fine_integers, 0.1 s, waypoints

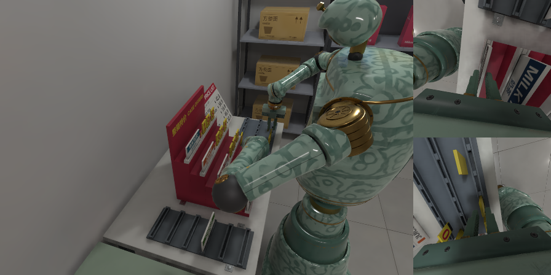R 303 -313 88, 0 1 -100, -100 -9 0, 16. L 283 136 75, 0 0 -100, 100 8 0, 16. Base. Camera 138 834 824, 35 -74 -58, -91 -40 -3
30291,-31315,8764,-23114,21217,51,1606,28253,13606,7476,-21356,-23041,33,1608,0,0,0

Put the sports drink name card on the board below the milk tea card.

30331,-31344,7084,-23305,21005,22,1606,28182,13586,7514,-21255,-23143,26,1738,-19,10,-7
